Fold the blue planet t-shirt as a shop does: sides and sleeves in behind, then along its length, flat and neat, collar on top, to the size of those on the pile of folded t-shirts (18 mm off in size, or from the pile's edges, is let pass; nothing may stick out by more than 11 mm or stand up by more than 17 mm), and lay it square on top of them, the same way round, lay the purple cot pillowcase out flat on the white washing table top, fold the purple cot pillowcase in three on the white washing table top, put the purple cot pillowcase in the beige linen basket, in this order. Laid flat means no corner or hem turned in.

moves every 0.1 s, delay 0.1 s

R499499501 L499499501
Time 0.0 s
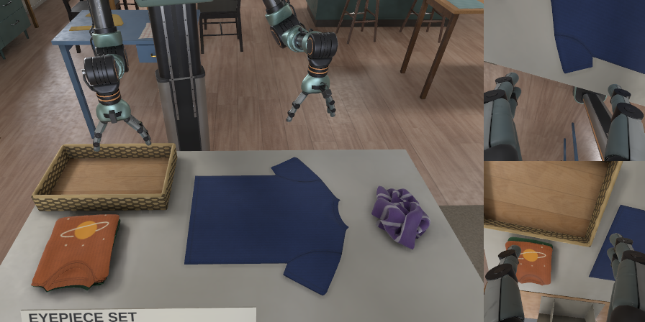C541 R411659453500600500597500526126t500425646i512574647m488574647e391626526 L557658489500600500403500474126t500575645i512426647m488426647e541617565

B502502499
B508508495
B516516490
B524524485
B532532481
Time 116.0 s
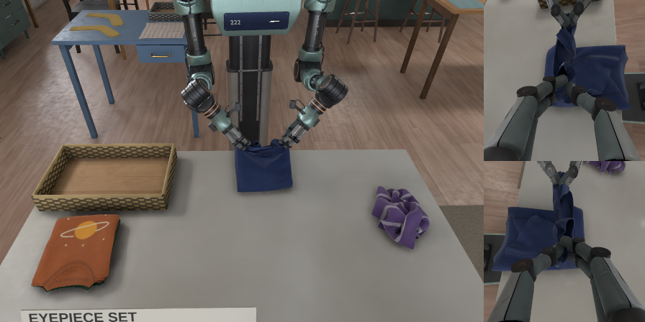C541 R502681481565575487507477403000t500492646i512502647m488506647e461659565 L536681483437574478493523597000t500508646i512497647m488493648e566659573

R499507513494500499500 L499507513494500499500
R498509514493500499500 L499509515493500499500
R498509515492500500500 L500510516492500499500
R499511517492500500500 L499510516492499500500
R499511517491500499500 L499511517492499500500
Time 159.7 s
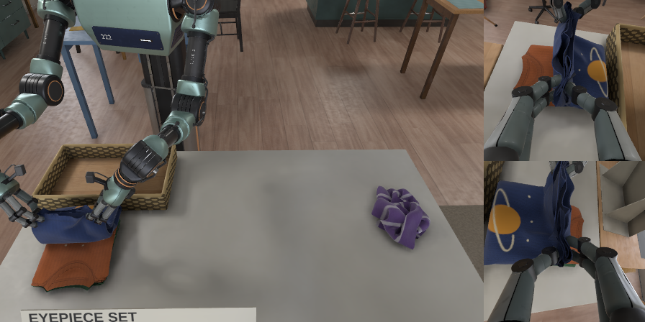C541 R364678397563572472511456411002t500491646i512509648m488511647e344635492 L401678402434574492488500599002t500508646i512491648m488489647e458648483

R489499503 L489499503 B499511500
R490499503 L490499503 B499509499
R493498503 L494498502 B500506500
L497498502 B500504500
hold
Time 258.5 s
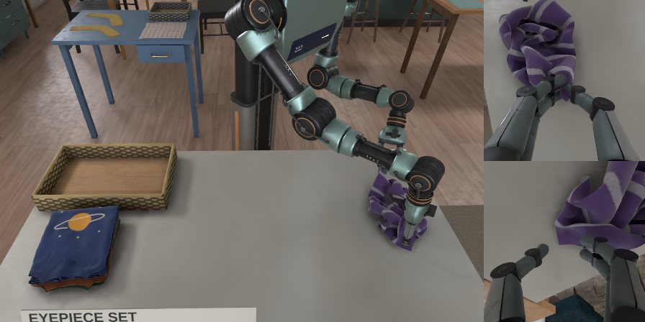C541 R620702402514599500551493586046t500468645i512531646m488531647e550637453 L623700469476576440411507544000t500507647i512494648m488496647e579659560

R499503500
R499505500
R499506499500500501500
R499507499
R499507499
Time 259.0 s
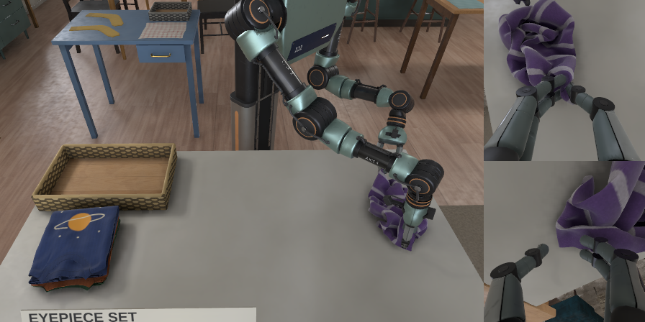C541 R620704402513599500551493586046t500468645i512531646m488531647e550637452 L623700469476576440411507544000t500507647i512494648m488496647e579659560

R499508500501500500500
R499508499
R498507499500500501500
R498506499500500501500
R499505500
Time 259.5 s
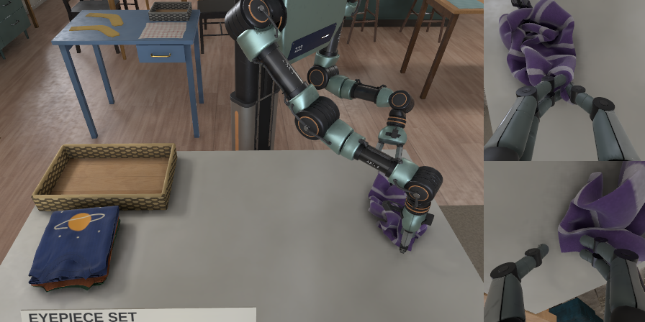C541 R619709401512599501551493586046t500468645i512531646m488531647e551634450 L623700469476576440411507544000t500507647i512494648m488496647e579659560

R499504500
R499502501
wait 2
R499500501
R499502501
hold
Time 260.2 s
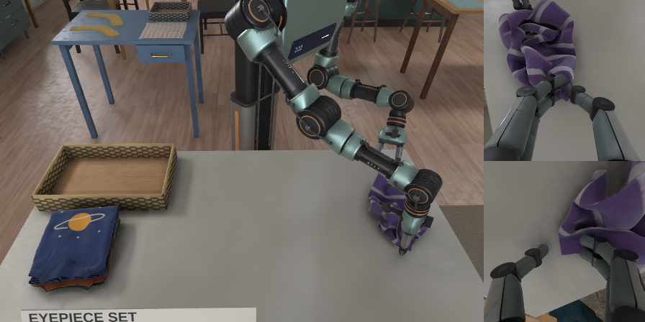C541 R619711401512599501551493586046t500468645i512531646m488531647e552633449 L623700469476576440411507544000t500507647i512494648m488496647e579659560

hold
hold
hold
R499500501
R499502501
hold
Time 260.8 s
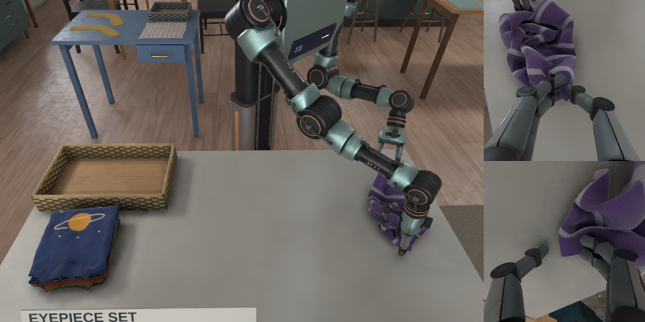C541 R619712401512599501551493586046t500468645i512531646m488531647e552633449 L623700469476576440411507544000t500507647i512494648m488496647e579659560

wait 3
R499500501
R499501501
Rt500499500
hold
hold
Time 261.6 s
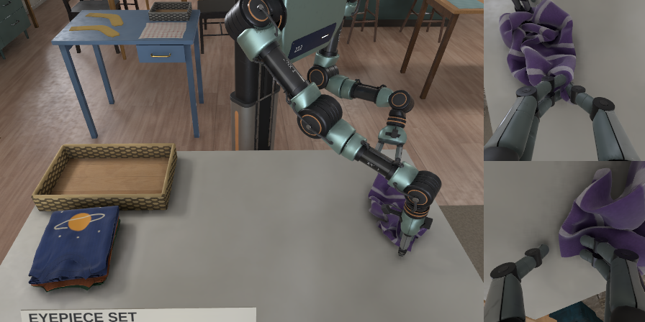C541 R620712401512599501551493586046t500468645i512531646m488531647e553632448 L623700469476576440411507544000t500507647i512494648m488496647e579659560

R500501502t500504500i500495500m500495500
R500500504
R501500505501500499500m500495500
R501500505t500504500i500495500m500495500
R501500504502500499500t500504500i500495500m500495500
R501501505t500504500m500495500
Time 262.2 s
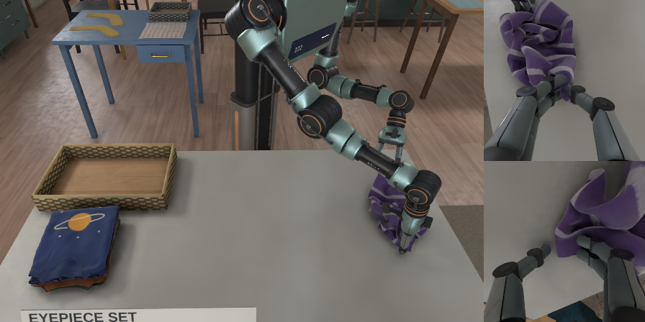C541 R620712402513599501551492585036t500472645i512525646m488525647e553632449 L623700469476576440411507544000t500507647i512494648m488496647e579659560

R501501504t500504500i500496500m500495500
R501501505502500499500t500504500i500496500m500495500
R501500505t500504500i500496500m500495500
R500501505502500499500t500504500i500496500m500495500
R500501505502500499500t500504500i500496500m500495500
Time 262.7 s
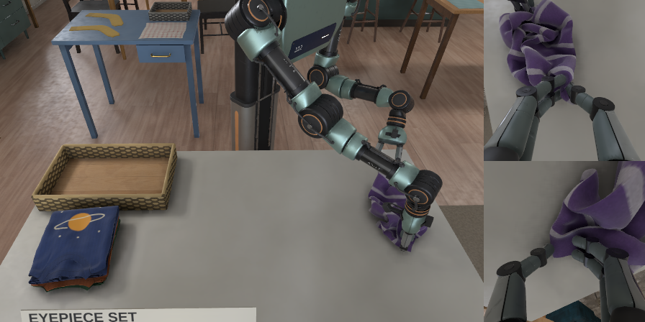C541 R621712403514599504551490585024t500477645i512519646m488517647e553632449 L623700469476576440411507544000t500507647i512494648m488496647e579659560

R500501505502500499500t500504500i500496500m500495500
R500501505502500499500i500496500m500495500
R501500505503500498500t500504500i500496500m500495500
R501500505i500496501m500495500
R500501504502500499500t500504501i500496501m500495500
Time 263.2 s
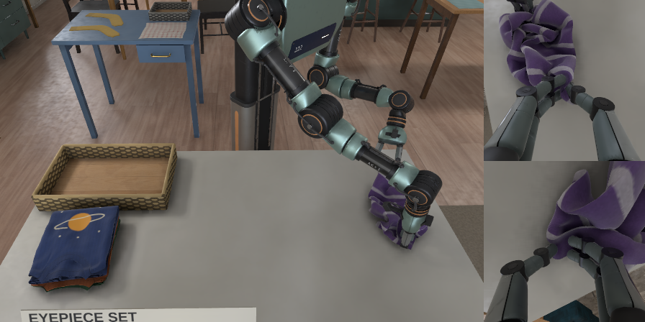C541 R622712405515599506551487585014t500481645i512514646m488511647e553632449 L623700469476576440411507544000t500507647i512494648m488496647e579659560

R500501504t500504501i500496500m500495500
Ri500494500m500495500
R499501503t500505500i500494500m500495500
Rt500505500i500494500m500495500
Rt500506500i500494500m500496500
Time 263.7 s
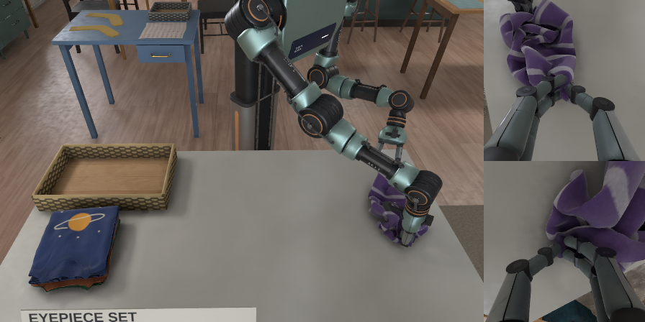C541 R623712406516598508551485585001t500487646i512507647m488504647e553631448 L623700469476576440411507544000t500507647i512494648m488496647e579659560

Rt500506500i500493500
Rt500507499i500494499
Rt500505498i500495498m500494498
Rt500510496i500491496m500490496
Rt500514493i500488494m500487494
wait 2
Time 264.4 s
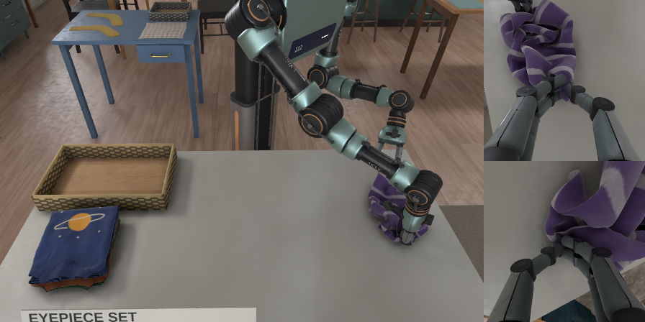C541 R623712406516598508551484585000t500490647i512503647m488505649e553631448 L623700469476576440411507544000t500507647i512494648m488496647e579659560

hold
R497498500501500500500 L500496501
R497495500501501499500 L500493501499500499500
R497490499501502499500 L501490501
R498487500502503499500 L501488502499500499500
R498483500502503499500 L501487503499501499500
R497482501502503499500 L501487503498501499500
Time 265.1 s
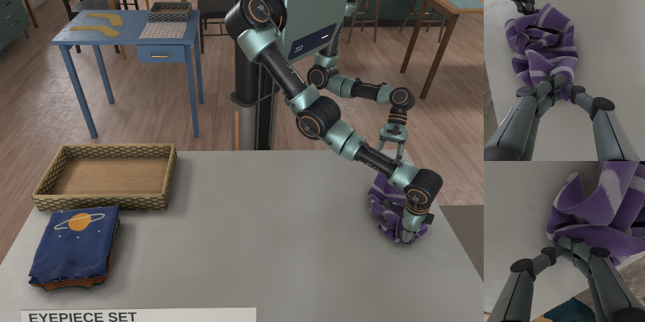C541 R622709405518598510553482583000t500490646i512500646m488504648e552633449 L623697470477576439411508544000t500507647i512494648m488496647e579659560

R496480500502506499500 L501486502
R496479500503509499500 L502485502498500499500
R496478501503512500500 L502485502498500499500
R496478502503514500500 L501486502498500499500
R496478503502514500500 L501487502499500499500
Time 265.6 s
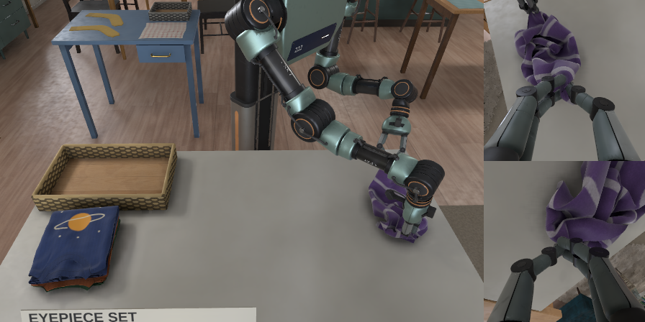C541 R621700405520597512561478576000t500491646i512498645m488504648e549637451 L624691470478575437411511544000t500507647i512494648m488496647e580659562

R495479503502513500500 L501488502499501499500
R496481502502511500500 L501489502499501499500
R497484502502510500500 L501491502499500499500
R498491502 L501495501
hold
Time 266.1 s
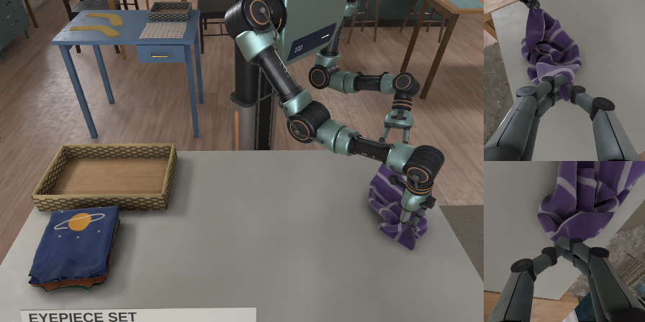C541 R619690406523597510577476559000t500492646i512498645m488504648e547640453 L625684471479574436412514545000t500507647i512494648m488496647e581659562

R499499501
hold
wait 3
R500499500
hold
hold
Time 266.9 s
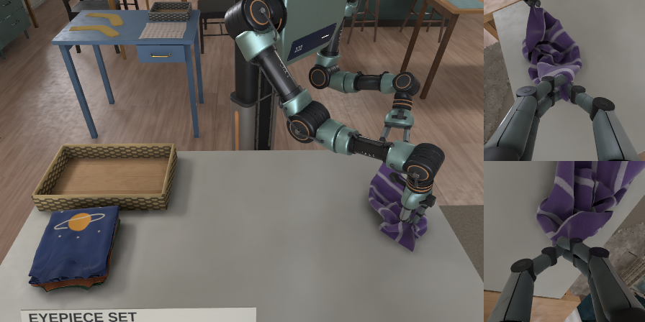C541 R619689406523597510578475557000t500492646i512498645m488504648e547640453 L625684471479574436411514544000t500507647i512494648m488496647e581659562

hold
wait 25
R497495500501504499500 L500495501499500499500
R495491499501508499500 L502492501498500498500
R493488498502512498500 L503490502498500498500
R492486498503513498500 L504489502498499498500
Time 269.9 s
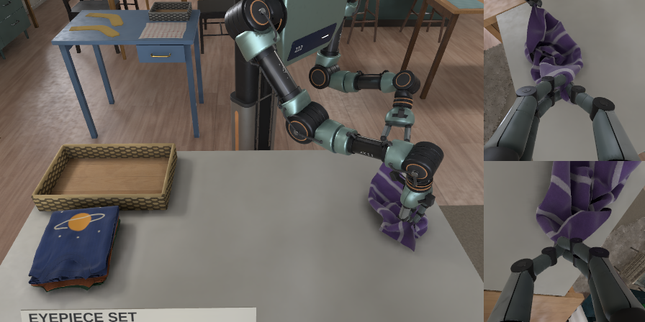C541 R618687406525596510582474552000t500492646i512498645m488504648e546640453 L626682471480573435412516544000t500507647i512494648m488496647e581659562

R491484498504515498500 L505487502498499497500
R491483498504516498500 L505486501498499497500
R491483498504517497500 L505485501498499497500
R490482497504518497500 L506484502497499497500
R490481497504518497500 L506484502497499497500
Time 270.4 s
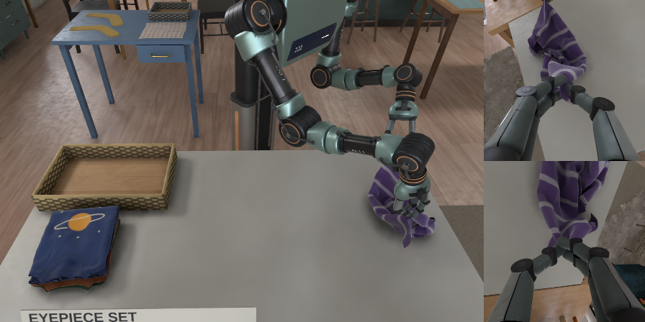C541 R614679404532595508591467525000t500492645i512498645m488504648e541643453 L629676472485572432412521542000t500507647i512494648m488496647e583659563

R490481498504518497500 L506484502497499497500
R490481498504518497500 L506484502497499497500
R490481497504518497500 L506485502497499496500
R491482498504518497500 L505485502498499496500
R491482498504517497500 L505486502498499497500
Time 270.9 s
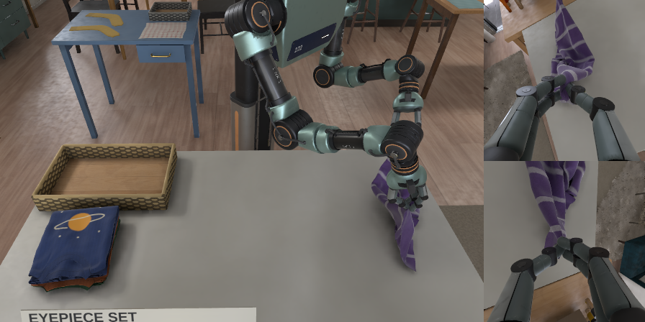C541 R610669402538592503592462492000t500492645i512498645m488504648e536646453 L633668472490569428413529539000t500507647i512494648m488496647e586660566

R491484498503515498500 L505487502498499498500
R492485498503514498500 L504488502498499498500
R494488499503512498500 L503489502498499498500
R495489499502510498500 L503491501498499498500
R496493499501506499500
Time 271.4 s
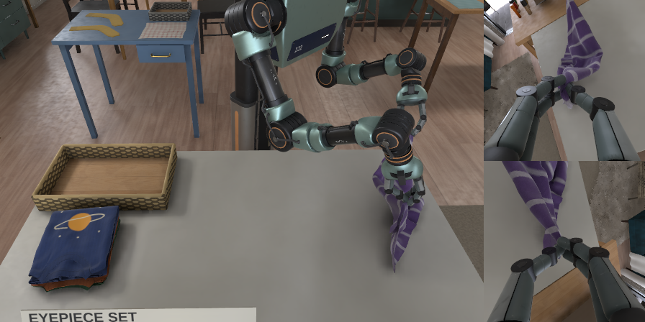C541 R606663401542591499586460469000t500492645i512498645m488504648e532647452 L635663473494567426413533537000t500507647i512494649m488496647e589660567

hold
L500499501
hold
hold
L499499501
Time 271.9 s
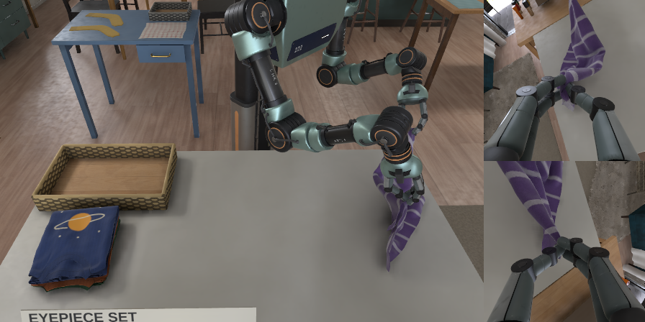C541 R606661401543590497584459464000t500492645i512498645m488504648e532647452 L636662473495566425413534536000t500507647i512494649m488496647e590660567

hold
hold
R499498501 L499498501
R499493501e501494500 L499493501e501494499
R500486501e501486500 L499486501e501486499
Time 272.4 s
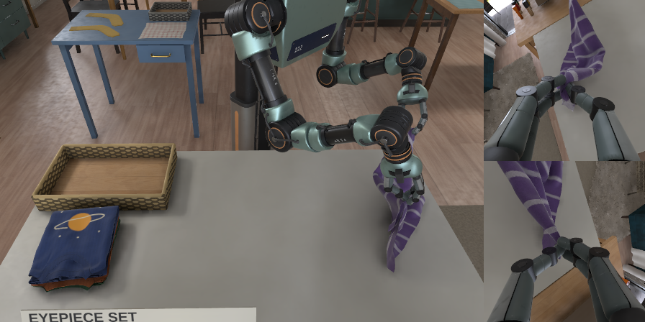C541 R606661401543590497584459464000t500492645i512498645m488504648e532647452 L636661473495566425413534536000t500507647i512494649m488496647e590660567

R500479501e501479500 L499478501e501480498
R499473501e502477498 L499473501e502478497
R499471501e502476497 L499472501e503478496
R499474501e501476498 L500474500e502478497
R499478501e500477500 L500477500e501478499
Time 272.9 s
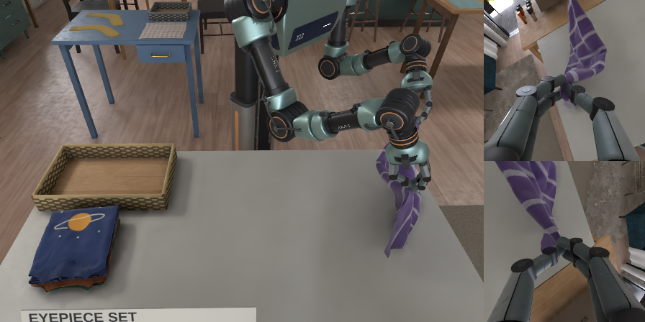C541 R606649401543590497584459464000t500492645i512498645m488503648e532638451 L636649473495566425413534536000t500507647i512494649m488496647e590651567

R499478501e500477500 L499478501e501477500
R499477501e501477499 L499477501e501478500
R499477501e501477499 L499477501e501478499
R499477501e501478499 L499478501e501479499
R499478501e500478499 L499479501e500479499
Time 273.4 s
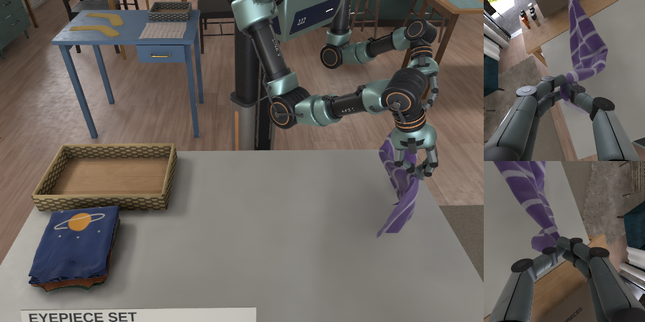C541 R606638401543590497584459464000t500493645i512498645m488503648e532626451 L636638473495566425413534536000t500507647i512494649m488496647e590639566

R499479501e500478500 L499479501e501479499
R499480501e500479500 L499480501e500478500
R499485501e499480501 L499485501e499479502
R499491501e499487501 L500491501e499486501
hold
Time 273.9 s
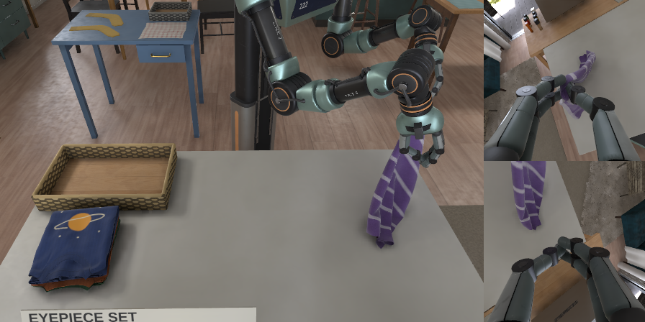C541 R606629401543590497584459464000t500494645i512499645m488499646e532616452 L636629473495566425413534536000t500507647i512494649m488496647e590628567

Rt500504499i500501500m500501499 L499499501
hold
hold
Rt500502499i500501500m500500499
Rt500500499i500501500m500500499
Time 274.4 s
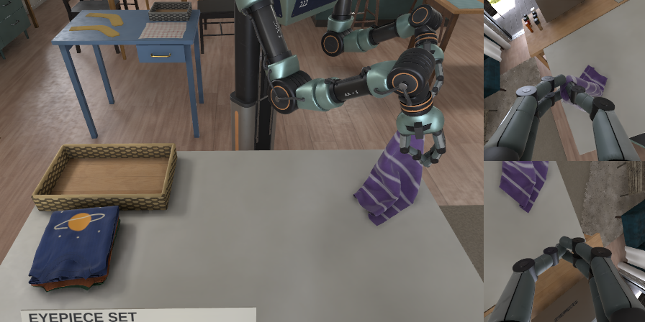C541 R606629401543590497584459464000t500494645i512501646m488502647e532615452 L636629473495566425413534536000t500507647i512494649m488496647e590627567

hold
Rt500501500
Rt500502500i500499500
Rm500499500
Rt500502499
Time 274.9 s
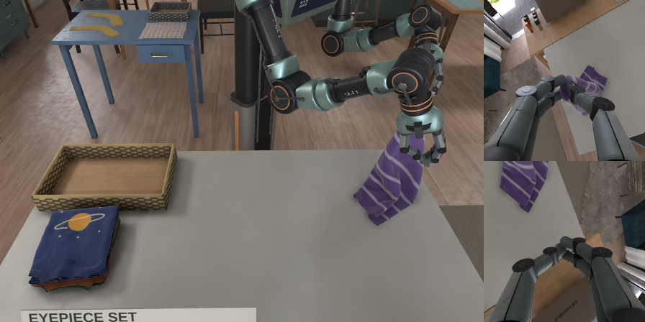C541 R606629401543590497584459464000t500494645i512502646m488503646e532615452 L636629473495566425413534536000t500507647i512494649m488496647e590627567

Rt500501499i500500499
Ri500500499
Ri500499500
Ri500500501
hold
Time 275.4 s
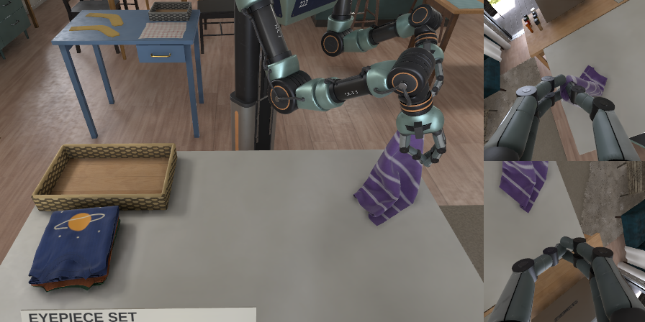C541 R606629401543590497584459464000t500494645i512502646m488503646e532615452 L636629473495566425413534536000t500507647i512494649m488496647e590627567

hold
hold
Ri500499499m500499499
hold
hold
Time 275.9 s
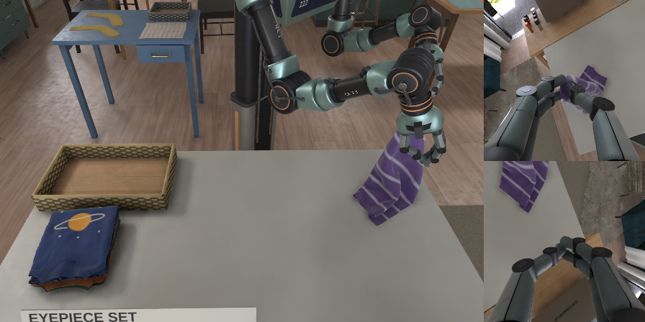C541 R606629401543590497584459464000t500494645i512502646m488503646e532615452 L636629473495566425413534536000t500507647i512494649m488496647e590627567

hold
hold
Ri500500501
Ri500500501
Ri500499500
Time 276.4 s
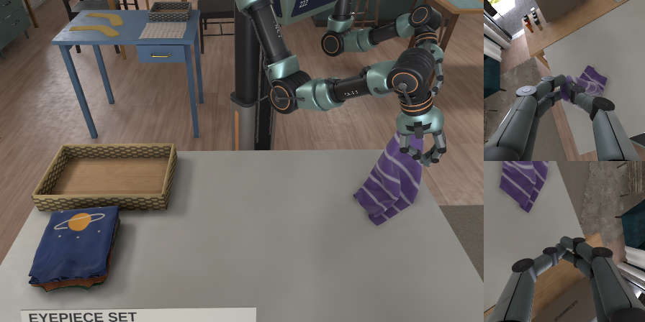C541 R606629401543590497584459464000t500494645i512502646m488503646e532615452 L636629473495566425413534536000t500507647i512494649m488496647e590627567

Ri500500499
hold
hold
hold
hold
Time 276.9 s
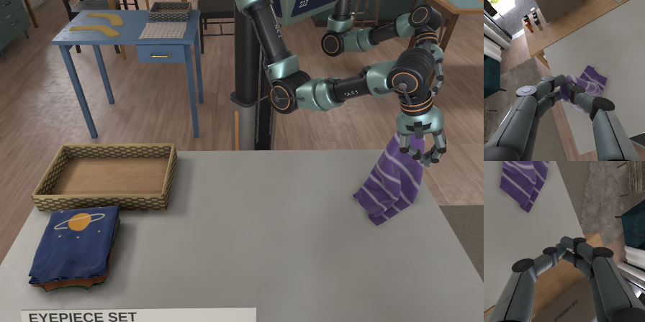C541 R606629401543590497584459464000t500494645i512503645m488503646e532615452 L636629473495566425413534536000t500507647i512494649m488496647e590627567

hold
Ri500499500
hold
hold
hold
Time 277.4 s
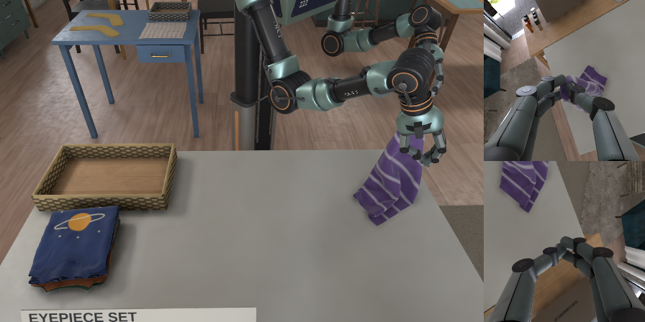C541 R606629401543590497584459464000t500494645i512502645m488503646e532615452 L636629473495566425413534536000t500507647i512494649m488496647e590627567

hold
hold
hold
hold
hold
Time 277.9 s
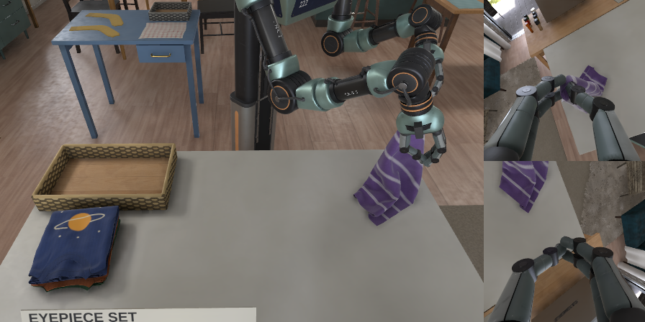C541 R606629401543590497584459464000t500494645i512502645m488503646e532615452 L636629473495566425413534536000t500507647i512494649m488496647e590627567

hold
hold
hold
hold
hold
hold
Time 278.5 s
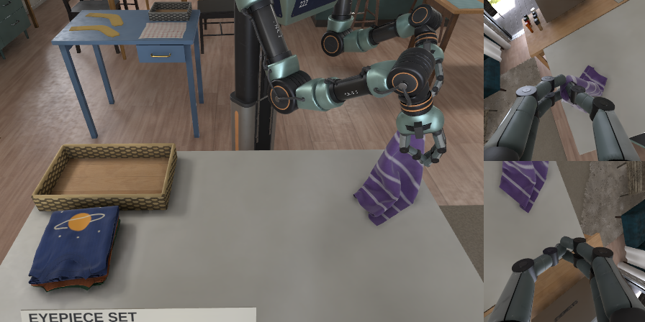C541 R606629401543590497584459464000t500494645i512502645m488503646e532615452 L636629473495566425413534536000t500507647i512494649m488496647e590627567

hold
hold
hold
hold
hold
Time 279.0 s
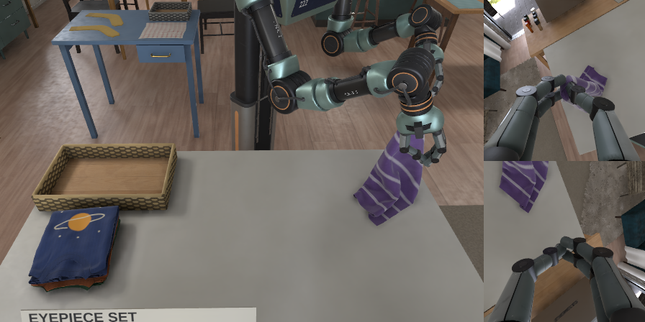C541 R606629401543590497584459464000t500494645i512502645m488503646e532615452 L636629473495566425413534536000t500507647i512494649m488496647e590627567

hold
R495500501501500499500 L500494500500501499500
R491500502503501499500t500498500i500503501m500503500 L501489498
R488501502504502498500t500486501i500516502m500515501 L502485497499501498500
R486500502504502498500t500478501i500526501m500524501 L502483496499501498500
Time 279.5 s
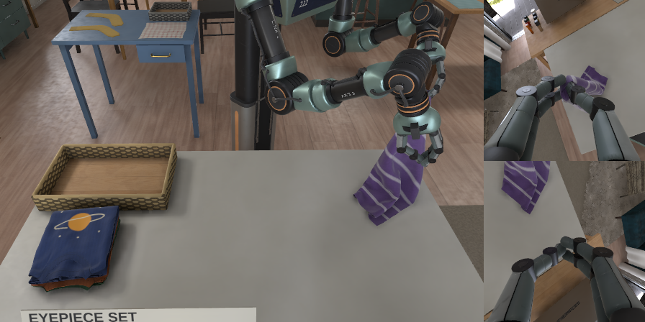C541 R604629401544590499583459463000t500493645i512503646m488504646e530615451 L636626472495566425414535537000t500507647i512494649m488496647e591627566

R485501502505502497500t500476501i500524501m500524501 L502481496499501498500
R484501503505502497500i500518500m500518500 L503479496499501498500
R483502503506502497500 L503479496499501498500
R482502503506502497500 L504478495498501497500
R481501503506502497500 L504476495498502497500
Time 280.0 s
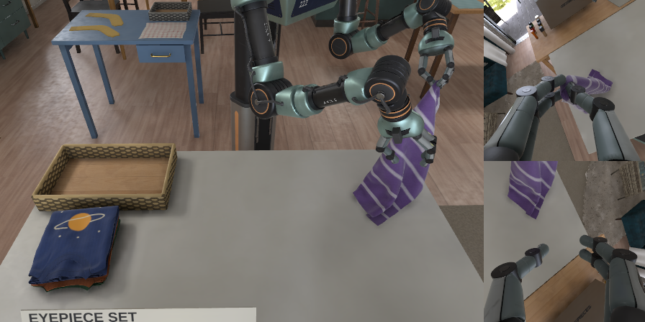C541 R596630402548588505580459456046t500468646i512531647m488531647e519617448 L638617469496565424416539538000t500507647i512494649m488496647e595626560

R480501504506502497500 L504475495499502497500
R480502504507502497500 L504475495499501497500
R480502503507503496500 L504475495499501497500
R480502503507503496500 L504475495499502498500
R479502504507502496500 L504474495498502497500i500509496
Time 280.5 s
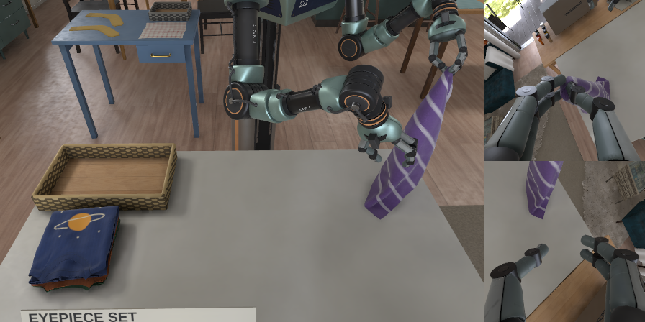C541 R586631404554584513575460448048t500467646i512532647m488532647e503617444 L641604466497564423419544539000t500507647i512494649m488496647e602624552

R480502504507502497500 L504476495
R480502504507502497500 L504476495499501497500
R481501503506503497500 L504476495499501497500
R482502503506502497500 L504477495498502497500
R483502504506502497500 L504478496
